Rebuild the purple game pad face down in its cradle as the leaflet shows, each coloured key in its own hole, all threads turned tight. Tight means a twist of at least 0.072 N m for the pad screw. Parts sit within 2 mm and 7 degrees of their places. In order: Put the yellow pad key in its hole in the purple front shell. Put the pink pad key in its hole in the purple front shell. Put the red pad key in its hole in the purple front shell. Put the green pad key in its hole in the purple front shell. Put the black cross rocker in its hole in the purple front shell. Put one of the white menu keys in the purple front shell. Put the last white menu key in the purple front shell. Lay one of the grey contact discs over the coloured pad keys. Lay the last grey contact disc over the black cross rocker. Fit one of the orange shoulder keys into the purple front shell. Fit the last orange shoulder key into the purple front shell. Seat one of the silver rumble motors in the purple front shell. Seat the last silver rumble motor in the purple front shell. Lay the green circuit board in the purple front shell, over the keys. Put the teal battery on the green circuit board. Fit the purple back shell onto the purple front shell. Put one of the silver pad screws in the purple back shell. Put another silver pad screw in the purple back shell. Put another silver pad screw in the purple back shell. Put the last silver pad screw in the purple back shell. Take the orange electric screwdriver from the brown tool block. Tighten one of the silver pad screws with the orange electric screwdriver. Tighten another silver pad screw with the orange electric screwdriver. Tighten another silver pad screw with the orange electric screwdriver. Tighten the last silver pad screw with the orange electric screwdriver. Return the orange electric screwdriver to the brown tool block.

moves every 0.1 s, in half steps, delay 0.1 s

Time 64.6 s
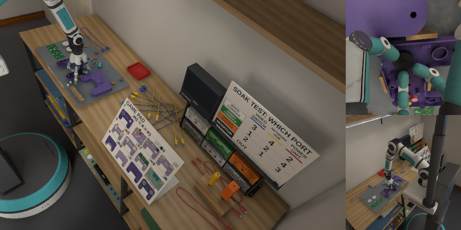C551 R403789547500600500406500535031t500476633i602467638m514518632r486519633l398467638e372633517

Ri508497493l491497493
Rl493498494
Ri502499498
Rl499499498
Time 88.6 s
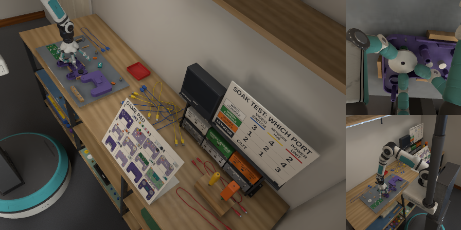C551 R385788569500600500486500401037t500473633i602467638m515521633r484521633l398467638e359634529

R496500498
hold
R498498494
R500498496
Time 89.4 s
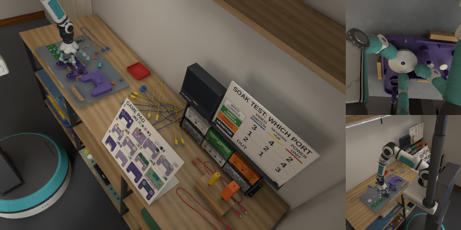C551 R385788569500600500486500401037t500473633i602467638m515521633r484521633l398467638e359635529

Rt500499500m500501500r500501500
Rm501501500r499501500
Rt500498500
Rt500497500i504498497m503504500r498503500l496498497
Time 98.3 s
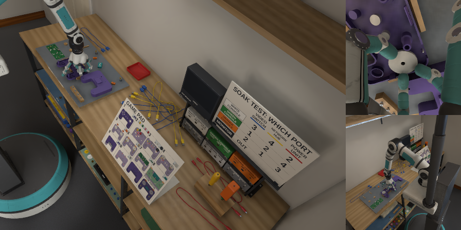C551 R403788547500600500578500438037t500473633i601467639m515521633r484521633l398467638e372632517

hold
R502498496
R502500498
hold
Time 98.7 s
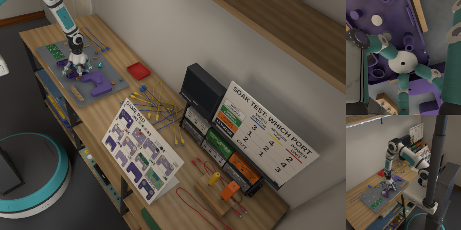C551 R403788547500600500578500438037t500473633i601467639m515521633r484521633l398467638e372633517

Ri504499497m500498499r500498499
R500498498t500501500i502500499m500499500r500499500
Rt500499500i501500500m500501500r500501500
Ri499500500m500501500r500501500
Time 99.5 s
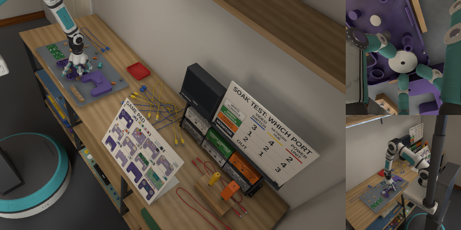C551 R403788547500600500578500438042t500471633i600467640m517523633r483524633l396466637e372633517

Ri507498495l493498494
Ri507498494
Ri506498495
Rl497499497
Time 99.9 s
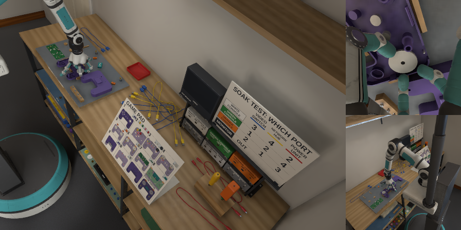C551 R403788547500600500578500438045t500470633i609465633m518525633r482525633l390464632e372633517

hold
R500496498i501500499m499498500r501498500l497499497
R500484498t500503500m497496500r503496500
R502472502500502500500t500507500m497496500r503496500
R509460522500512500500t500509500m497496500r503496500l497499497
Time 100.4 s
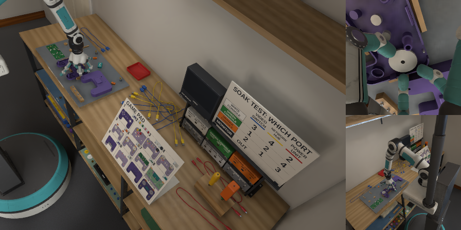C551 R403786547500600500578500437040t500471633i611464631m516523633r484522633l390465632e371630516

R519456547500524500500t500505500m497495500r503496500
R528466573500532500500t500504500m497495500r503496500
R534482587500536502500t500501499i501500499m499498499r502498499l498499498
R535494593500538502500t500501500i502499498m499499500r501499500l497499497
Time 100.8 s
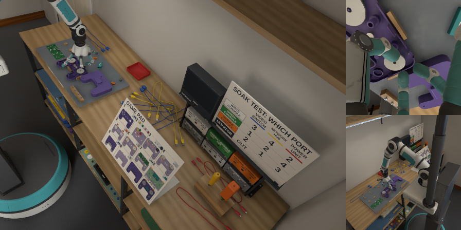C551 R407779557500600500567500426029t500478633i611464631m513518633r487518633l390464632e369630518

R535500591502536500500m499499499r501499499
R530504579502532498500t500501499i500500499m498498499r501498499l500500499
R524506565500526498500t500500499i501499498m500499500r500499500l498499498
R519508547500518500500t500501500i502499498l496499496
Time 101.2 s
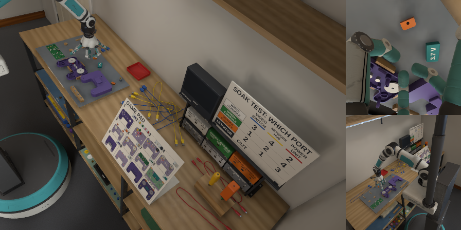C551 R415779579500600499542500409025t500479632i610464632m512516632r488517632l391465633e370644526

R513508528502512500500t500500501i502499498l497499498
R506508512l496499496
R500506502502502498500i502500498l498499498
R500504498
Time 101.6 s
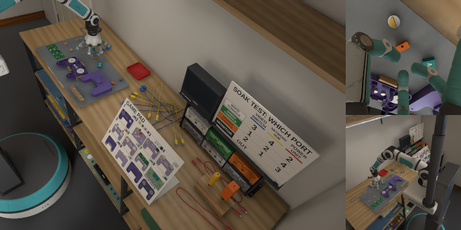C551 R417781585499600499535500406025t500480632i611464631m512516632r488516633l389464631e370648528

R500502496
hold
hold
hold
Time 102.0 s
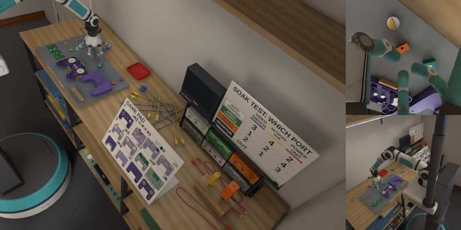C551 R417782585500600500534500406025t500480633i613464629m512516632r488516633l387463629e370649528

R498512498500502500500
R498526498500504500500
R500534498
R502534500502502500500
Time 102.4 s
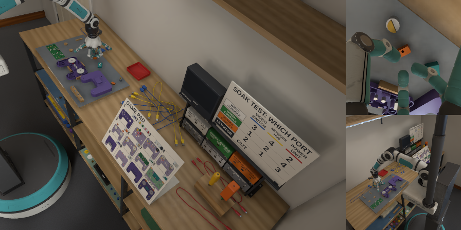C551 R417787585500600500533500406025t500480633i613464629m512516632r488516633l387463629e371653529

R500530496
R500518496500500500500
R498506498
R498500498
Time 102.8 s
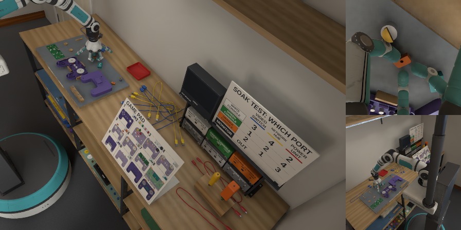C551 R417792585500600500532500405025t500480633i613464629m512516632r488516633l387463629e372657530

hold
Rt500502500m499499500r501499500
Rt500505500m497496500r503496500
hold
Rt500505500m497496500r503496500
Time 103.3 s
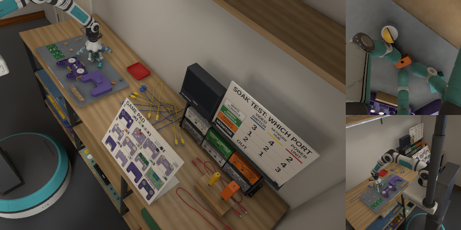C551 R417792585500600500532500405022t500481633i613464629m511515633r489515633l387463629e372657530

Rt500505500m497496500r503496500
Rt500505500m497496500r503496500
Rt500501499m499499499r501499499
Rt500502497i496501503m499498497r501498497l502501502
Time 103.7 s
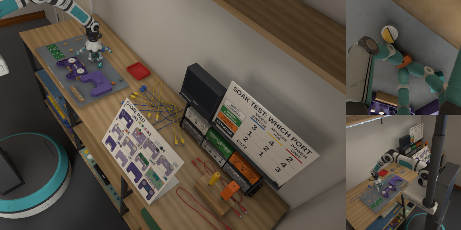C551 R417792585500600500532500405013t500486634i613464629m508512634r492512634l387463629e372657530

Ri494502505l504501504
R500498498t500501499i494502505r500498498l505502504
hold
Ri496501503m500498499l502501502
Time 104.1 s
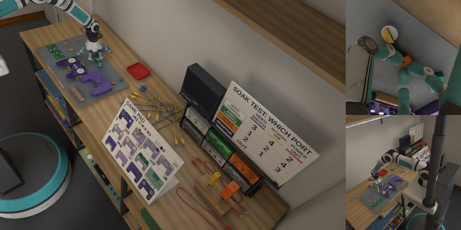C551 R417792585500600500532500405013t500486632i608465633m508512633r492512632l391464633e372657530

Rt500502499i496501503
R500496498
R500484498i497501502
R500468496500498500500
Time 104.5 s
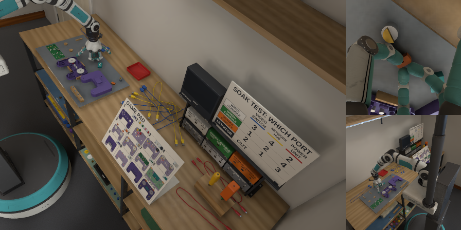C551 R417792585500600500532500405013t500486633i604466636m508512632r492512632l394466635e372657530

R498452492502484500500
R496446486504468500500
R495454474504448500500
R491468462504430500500t500502498m501498499r499499500l501500500
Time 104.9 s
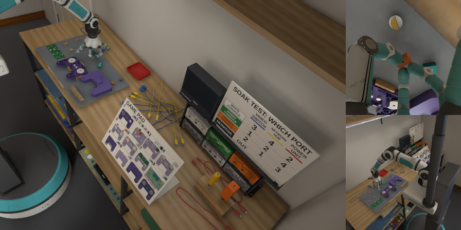C551 R417782584500600502549502413013t500486633i602467638m508512632r492512632l393465635e370645526

R491480454504424502500
R491488452506422504500
R489494450506422504500l504501503
R489496450504424504500
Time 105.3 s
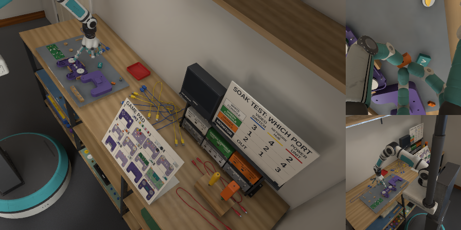C551 R415778574497600505589505455013t500485632i602467638m509512632r491512632l395466635e372637521

R487498452502424504500
R489500450502422504500
R489502450502422506500
R489502452502426506500
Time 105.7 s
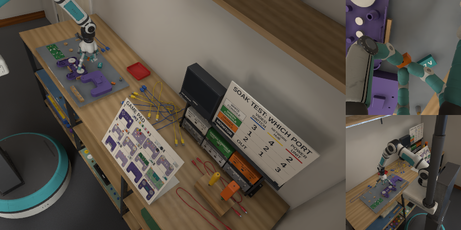C551 R412778563491600503599508513013t500485632i602467638m509512632r491512632l398467638e373634517

R491504458502434506500
R491506466500444504500
R495508476500458502500
R497506482500472502500
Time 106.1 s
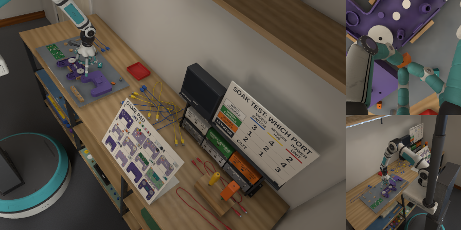C551 R410780555487599499582511557013t500485632i602467638m509512632r491512632l398467638e375634516

R498506490498486502500
R498508496
hold
R500502498
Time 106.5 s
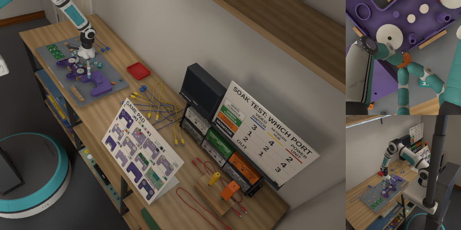C551 R409782553486599497576513564013t500485632i602467638m509512632r491512632l398467638e375636516

hold
hold
hold
R502510496502500500500
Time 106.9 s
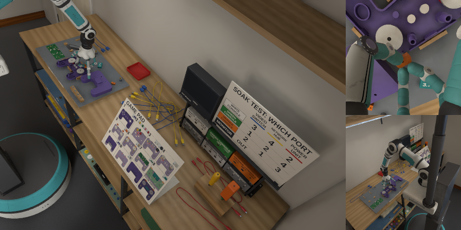C551 R410782553486599497576513564013t500485632i602467638m509512632r491512632l398467638e375636516

R504520494
R502522494
R500516498
R498510500
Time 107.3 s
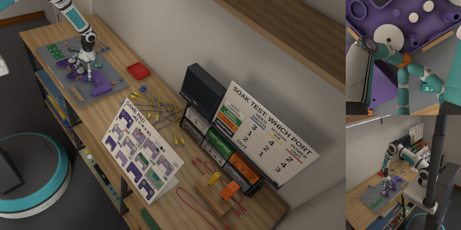C551 R410787553486599497576512564013t500485632i602467638m509512632r491512632l398467638e377639517

R498502502
R498500502
R498500500
R498498496
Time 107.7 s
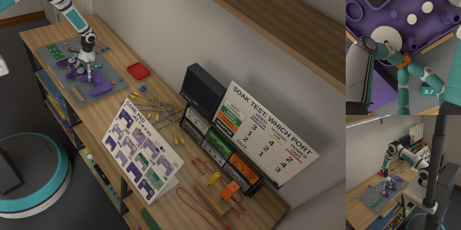C551 R410788554486599497576512564014t500485632i602467638m509512632r491512633l398467638e377640517

R498498494
R502498494
R504500496
R502500500
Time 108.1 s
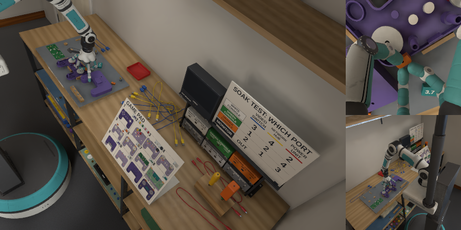C551 R410788553486599498576512564014t500485632i602467638m509512632r491512633l398467638e377640517

hold
R498498500
R498500498
hold
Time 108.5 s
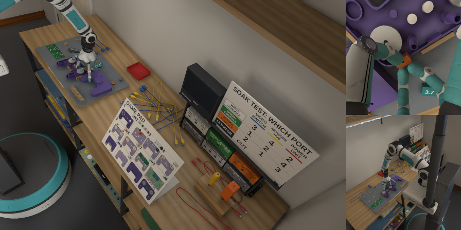C551 R410788553486599497576512564014t500485632i602467638m509512632r491512633l398467638e377640517

hold
hold
Rt500501500m500499500
Rt500499500m500499500r500499500
Rm500501500r500501500
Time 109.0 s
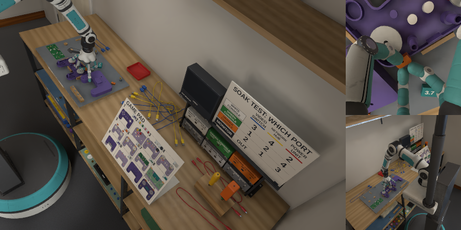C551 R410788553486599497576512564014t500485632i602467638m509512633r491512633l398467638e377640517

Rm501501500r499501500
Rt500498500i503499498m502502500r499502500l497499498
Ri507498495m501502500r499502500l493498495
Ri508498494l492498493
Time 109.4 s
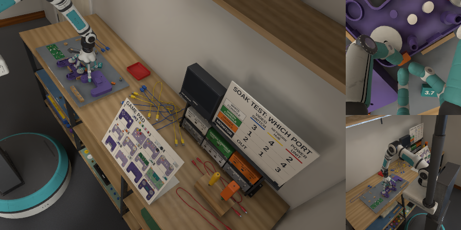C551 R410788553486599497576512564017t500484632i603467637m510513633r490513633l397466637e377640517

Ri507498494l493498494
Ri505498496
hold
Rl496499496
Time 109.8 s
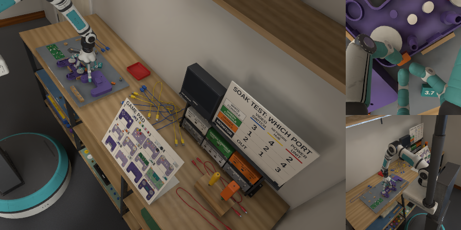C551 R410788553486599497576512564018t500483632i612464630m510514633r490514633l391465633e377640517

hold
hold
R498482498502500492500l498499498
R498466498502500484500i500500499
R496452496502500482500
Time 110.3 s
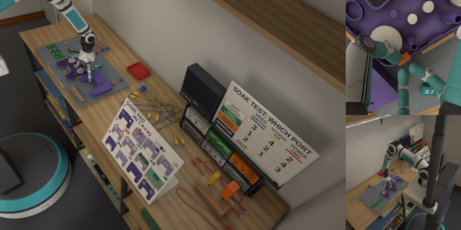C551 R410786553490600498576508564019t500483632i612463630m510514633r490514633l391465633e375636517

R496448496502500484500i501500499l496499496
R498454498502500490500
R500466498
R500482498
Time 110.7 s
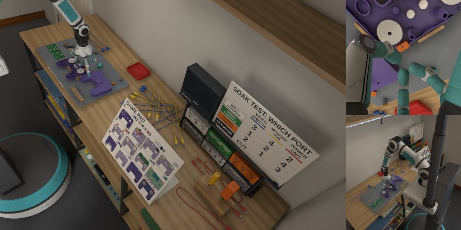C551 R410776553500600500577500564019t500483632i613463629m510514633r490514633l391465633e370627514

hold
hold
Ri499500501l497499497
Rt500506503i489504510m499499503r501499503l507503506
Rt500520505i461515524m501502514r500502514l531513519
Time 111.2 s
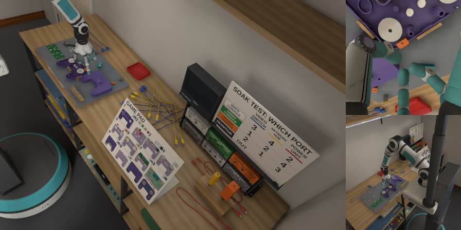C551 R410774553500600500577500564018t500483632i613464629m510514633r490514633l391465633e370626514

Rt500534501i435525527m502503518r499504518l557524524
Rt500534496i428527518m504506517r498507517l567527517
Rt500524492m502503509r500504509l547519506
Rt500510495i472510499m503505505r498505505l526510500
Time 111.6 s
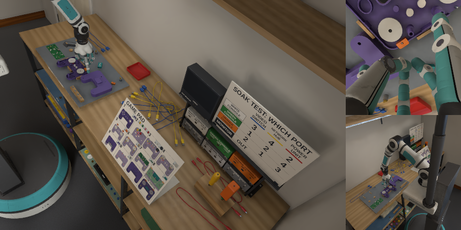C551 R410774553500600500577500564029t500518636i548488658m514520653r487521653l449489658e370626514

Ri488505498m498498500r502497500l513505498
Rt500497502i491502496m497496496r503495495l511503496
Rt500494505i491501485m494492484r503493483l513501485
Rt500483511i493498467m499498467r498499466l510498467
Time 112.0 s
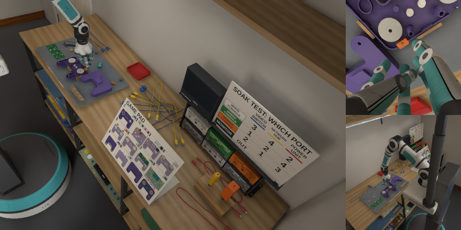C551 R410774553500600500577500564027t500522633i526496654m512517653r490518652l472497654e370626514

Rt500480512i502496459m505506461r494505463l500494459
Rt500479513i508495468m505509469r496507471l493494468
Rt500485510m502508482r498506483
Rt500495503
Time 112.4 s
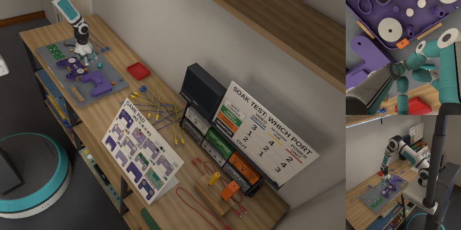C551 R410774553500600500577500564018t500503645i523493612m514519612r486519613l477493612e370626514

Ri502499498m501502498r499502497l498500498
R502498496
R516500490500508500500t500499500r500501499l500500499
R532502483500520500500
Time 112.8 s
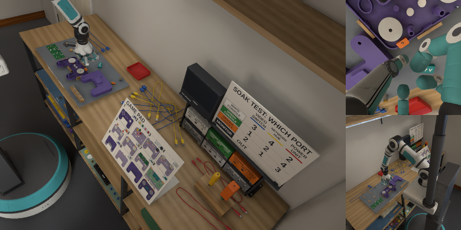C551 R411775553500600500578500562020t500501647i526491608m516522608r484522609l474492609e371627514

R553504471500534500500
R573504462500546498500
R585506456500552498500
R591508455500556500500
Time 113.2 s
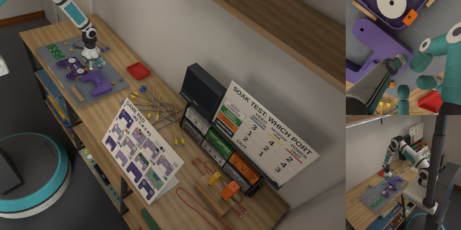C551 R427776545500600500594500533020t500500646i526491608m516522608r484522608l474492608e378631509

R593506453500558500500
R589506454500558498500
R579506458500550498500
R567504466500542500500
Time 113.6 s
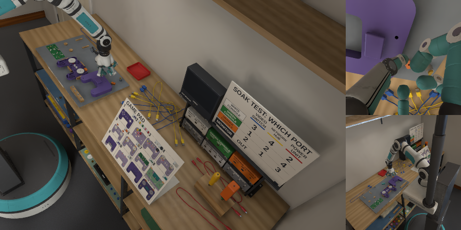C551 R444778537500600500600500495020t500500646i526491608m516522608r484522608l474492608e385637504

R551502475500532500500
R532502483500520498500
R514500490500510498500
hold
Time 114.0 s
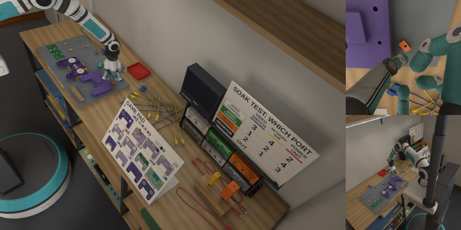C551 R454779532500600500597500474020t500500646i526491608m516522608r484522608l474492608e390643500

R498498498
hold
R498500498
R498510500
R498524500
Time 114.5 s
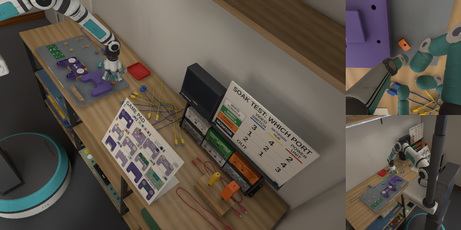C551 R455780532500600500596500474020t500500646i526491608m516522608r484522608l474492608e391644500

R500532500
R500534500
R498528498
R500516498
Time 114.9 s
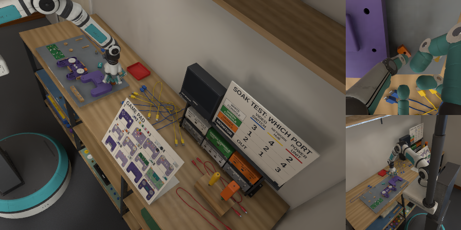C551 R455787532500600500596500474020t500500646i526491608m516522608r484522608l474492608e392650501

R508506496
R516502496
R520502497
R524500497
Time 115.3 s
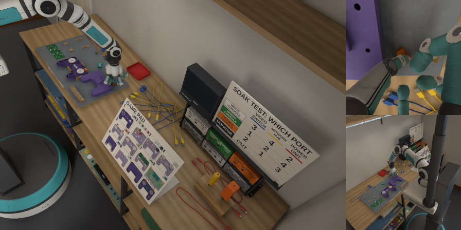C551 R457788532500600500596500474021t500501646i526491608m516522608r484522608l474492608e393652501

R524500495
R524500495t500498501
R522500495
R522500495
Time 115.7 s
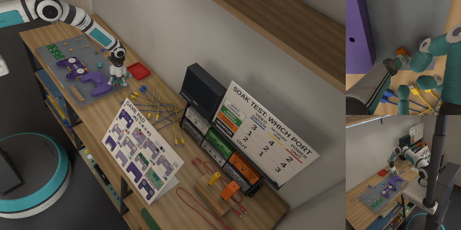C551 R463788531500600500596500474021t500501646i526491608m516522608r484522608l474492608e395655500

R520502497t500498501
R516500496
R510494496
R504484498t500499501
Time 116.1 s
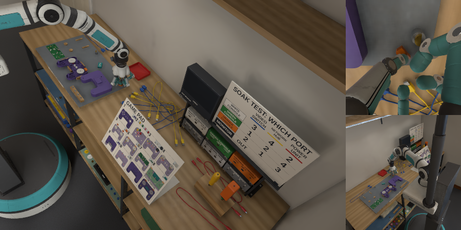C551 R467788531500600500596500474021t500499647i526491608m516522608r484522608l474492608e396659499

R498472498
R498464498t500501500
R498464498
R498468500t500501499
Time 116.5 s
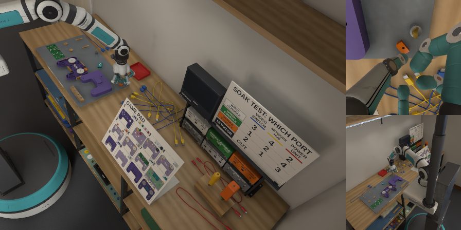C551 R467781531500600500596500474021t500499647i526491608m516522608r484522608l474492608e395654498

R498476500
R498482498
R498490498
hold
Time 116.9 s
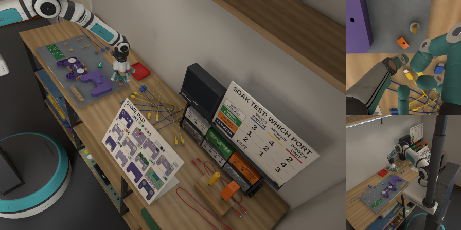C551 R467777531500600500596500474020t500500646i526491608m516522608r484522608l474492608e394651498

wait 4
R498498500
hold
hold
hold
Rt500495503i502500505m501501504r499501504l498499505
Rt500473509i516495524m506508521r494508521l484495524
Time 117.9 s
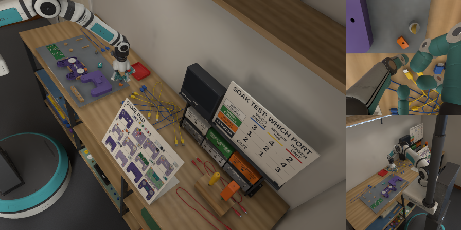C551 R467777531500600500596500474021t500499647i526491609m516522609r484522609l474492609e394651498

Rt500441509i549484535m520527537r480527537l453485536
Rt500429501i573476521m529540533r471540533l424475519
Rt500442494i569477498m531542517r469542517l435479502
Rt500463490i543486486l460487488
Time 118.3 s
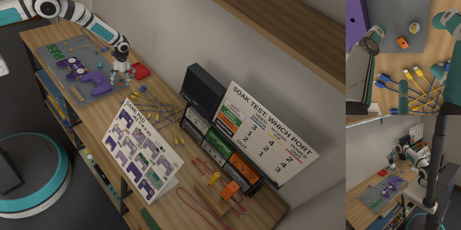C551 R467777531500600500596500474131t500428653i594469641m543560648r457559648l406469641e394651498

Ri518494489m510513498r490513498l484495490
Ri507498494r497504499l492498494
Rl494498496
Rt500508500m498498500r502497500l496499497
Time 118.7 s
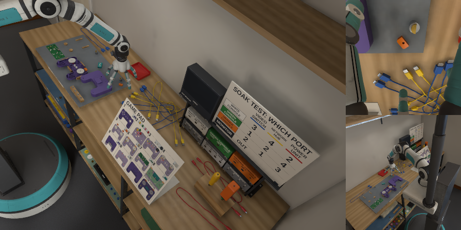C551 R467777531500600500596500474158t500410647i612463630m553573647r447573647l389464631e394651498

Rt500512500m496495500r505494500l498499498
Rt500512500m494492500r506492500
Rt500508500m494492500r506492500
Rt500506500m494491500r506492500
